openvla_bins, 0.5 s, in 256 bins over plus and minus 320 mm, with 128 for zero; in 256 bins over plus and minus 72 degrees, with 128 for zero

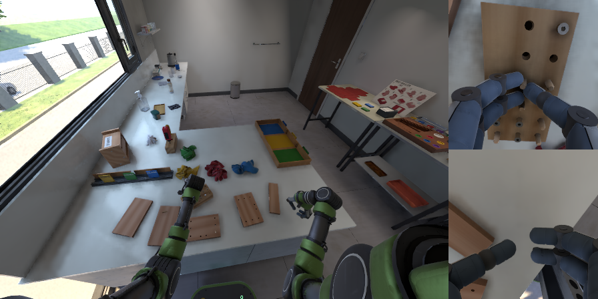R 393 337 816, 1 75 67, 66 49 -57, 14, tips 0 -16 130, 12 15 130, -12 14 130. L -178 277 910, 0 71 71, -56 -59 58, 0, tips 0 9 145, 12 -9 147, -12 -6 145. Base. Head -6 43. Camera 1710, 0 -73 -69

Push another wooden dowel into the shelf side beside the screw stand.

128 128 128 128 128 128 28 128 128 128 128 128 128 128 128 128 128 128 128 128 128 128 0 128 128 128 128 128 128 128 128 128 128 128 128 128 128
